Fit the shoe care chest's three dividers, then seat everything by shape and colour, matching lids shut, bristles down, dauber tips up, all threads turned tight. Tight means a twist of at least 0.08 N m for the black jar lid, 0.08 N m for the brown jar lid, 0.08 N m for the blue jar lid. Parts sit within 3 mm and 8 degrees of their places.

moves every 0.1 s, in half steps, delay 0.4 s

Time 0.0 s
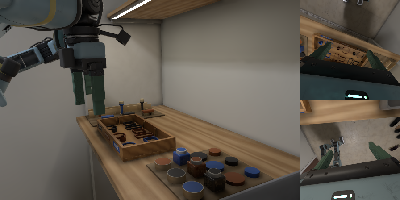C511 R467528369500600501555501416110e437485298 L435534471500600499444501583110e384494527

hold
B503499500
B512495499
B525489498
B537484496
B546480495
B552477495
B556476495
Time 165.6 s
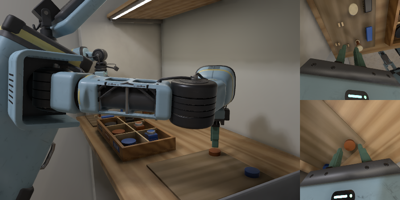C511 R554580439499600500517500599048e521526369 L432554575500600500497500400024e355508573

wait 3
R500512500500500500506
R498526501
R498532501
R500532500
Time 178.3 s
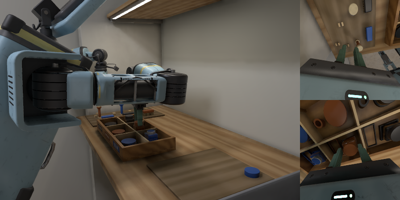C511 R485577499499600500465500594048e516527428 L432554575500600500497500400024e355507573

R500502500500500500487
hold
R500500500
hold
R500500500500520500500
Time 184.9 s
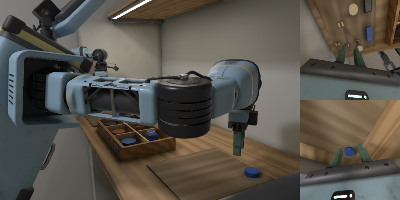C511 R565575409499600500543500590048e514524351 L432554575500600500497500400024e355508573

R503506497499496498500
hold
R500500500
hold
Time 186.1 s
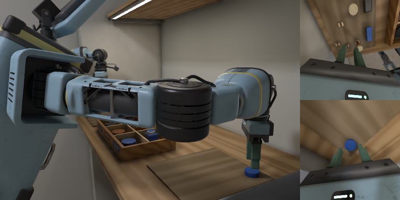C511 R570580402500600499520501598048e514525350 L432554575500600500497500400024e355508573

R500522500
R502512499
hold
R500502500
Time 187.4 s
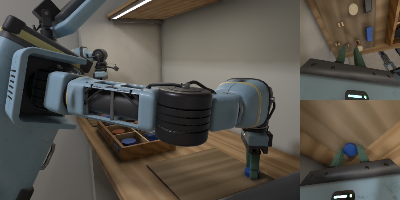C511 R570588403500600499520501598040e514528351 L432554575500600500497500400024e355508573

R491470506500496500500
R481456516500488500500
R470450527500480500500
R458460540500472500500
R450478548501466502500
R445488552501464502500
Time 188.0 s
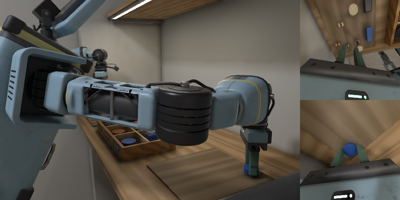C511 R569585403500600499518501598040e514527350 L432554575500600500497500400024e355508573

R444490554500464500500e508494514
R444490554500462500500
R445490552500462500500
R444494550501464502500
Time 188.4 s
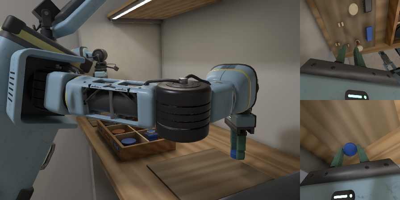C511 R561577411500600499498501600040e514525350 L432554575500600500497500400024e355508573

R445492552501464502500
R446490553500464500500
R446490553500464500500
R445490552500462500500
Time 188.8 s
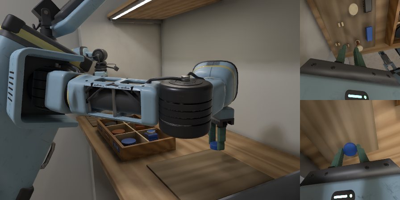C511 R548575423500600499470501595040e515525353 L432554575500600500497500400024e355507573

R447492551500464500500e515496537
R445492552501464502500e515494544
R446490553501464502500
R445492552500464500500
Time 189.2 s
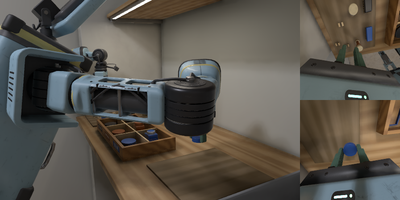C511 R536573434500600500445500584040e518526360 L432554575500600500497500400024e355507573

R445492552500464500500
R445490552501464502500
R446490553501464502500
R446492553500462500500
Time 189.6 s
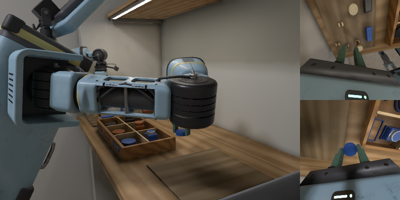C511 R524571446500600500424500565040e521526369 L432554575500600500497500400024e355507573

R447496551500464500500e504494565
R450506548500466500500
R457518543501470502500
R470522529501480502500
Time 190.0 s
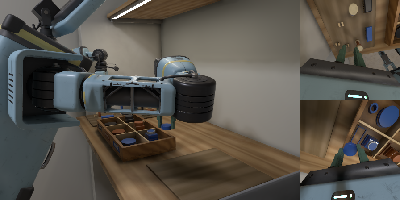C511 R512569457499600500409500542040e524526382 L432554575500600500497500400024e355507573

R484520515500490500500
R493514505
R497508503500498500500
hold
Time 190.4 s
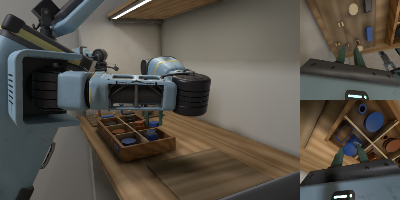C511 R502569467500600500402500519040e524527395 L432554575500600500497500400024e355507573

hold
R500500500
hold
hold
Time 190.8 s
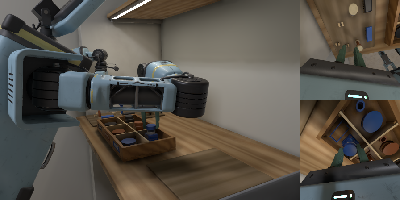C511 R498573469499600499401500512040e524528398 L432554575500600500497500400024e355507573

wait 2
R500510500
R499518498
R499518498
R500512500
R500506500
R500502500
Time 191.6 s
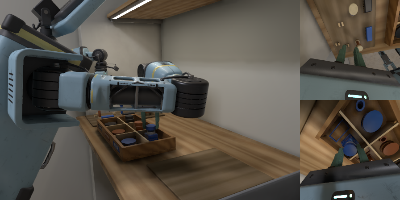C511 R498573470499600499401500512040e524529398 L432554575500600500497500400024e355507573

hold
hold
R500502500500534500500
R500502500500568500500
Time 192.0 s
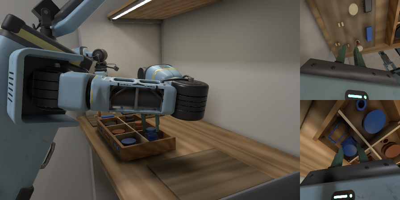C511 R498577470499600499401500512040e524530397 L432554575500600500497500400024e355507573

R500502500500588500500e500500500
R500502500500600500500
R500502500500606500500
R500502500500606500500
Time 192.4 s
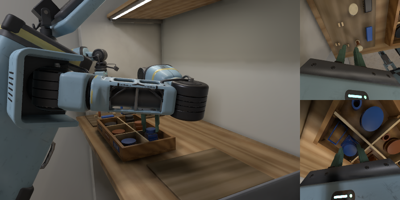C511 R498577470500600500404500529040e524531397 L432554575500600500497500400024e355507573

R500502500499606498500
R500502500499606498500e500504500
R500502500500604500500
R500502500500604500500
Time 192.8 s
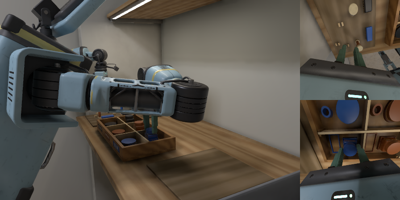C511 R498577470499600500450500586040e524531397 L432554575500600500497500400024e355507573

R500502500499606498500
R500502500499606498500e500502500
R500502500500604500500
R500502500500606500500
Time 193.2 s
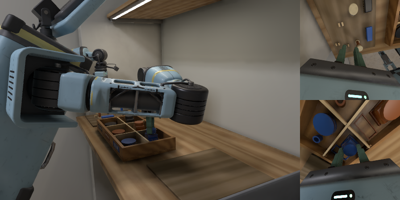C511 R498577470499600500526500596040e523533398 L432554575500600500497500400024e355507573

R499502498500606500500
R499502498500606500500e500502500
R499502498500606500500
R499502498500606500500
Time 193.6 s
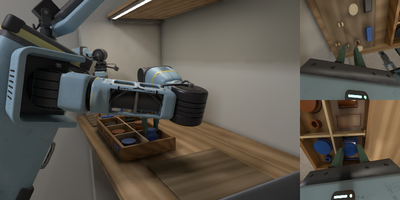C511 R498577470500600500587500549040e523534398 L432554575500600500497500400024e355507573

R499502498500606500500e500496500
R499502498498606501500e504482499
R500502500498606501500
R500502500500606500500
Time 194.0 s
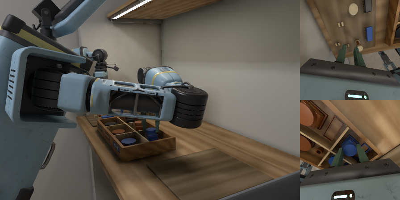C511 R498577470500600500596500471040e523535398 L432554575500600500497500400024e355508573

R499502498499606498500
R499502498499606498500e498504501
R499502498500606500500
R499502498500604500500
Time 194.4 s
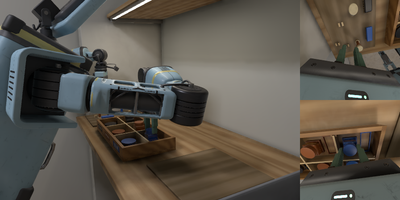C511 R498577470499600500546500411040e523534398 L432554575500600500497500400024e355508573

R499502498500594500500
R500502500500578500500e500504500
R500502500500546500500
hold
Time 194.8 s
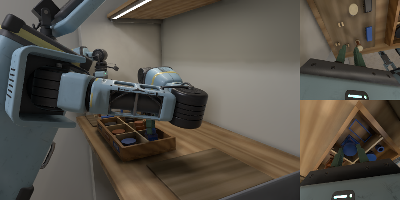C511 R499577470500600500468500405040e523535398 L432554575500600500497500400024e355507573

hold
R498502501498500501500
hold
hold
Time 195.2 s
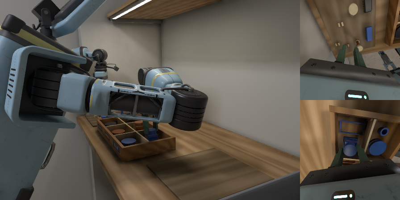C511 R499577470500600500429500430040e523536397 L432554575500600500497500400024e355507573

R500500500500500500500
hold
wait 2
R500500500500500500510
R500500500500500500508
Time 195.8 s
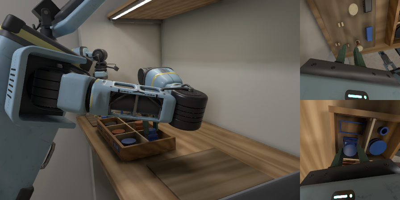C511 R498577470500600500428500431040e523536398 L432554575500600500497500400024e355507573

R500500500500496500500
R500500500500470500500
R500500500500438500500
R500500500500414500500
R500500500500398500500
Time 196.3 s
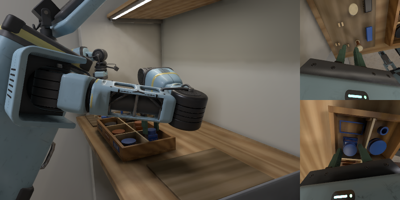C511 R498577470500600500428499431048e523537398 L432554575500600500497500400024e355507573

R501500502500392500500e502488499
R501500502498392501500
R498500501499390503500
R498500501501390502500
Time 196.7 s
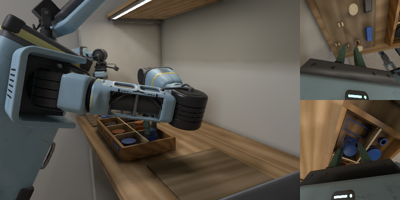C511 R498577470500600500462500408048e523536398 L432554575500600500497500400024e355507573

R500500500500390500500e502490499
R500500500500390500500
R500500500500390500500
R500500500500390500500
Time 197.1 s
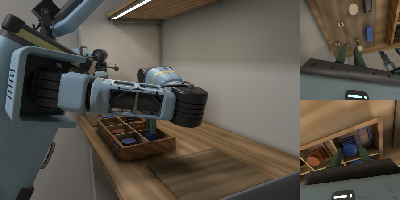C511 R498578470499600499542500409048e523534398 L432554575500600500497500400024e355507573

R500500500500390500500e502490499
R498500501498392501500
R500500500498392501500
R500500500501390502500
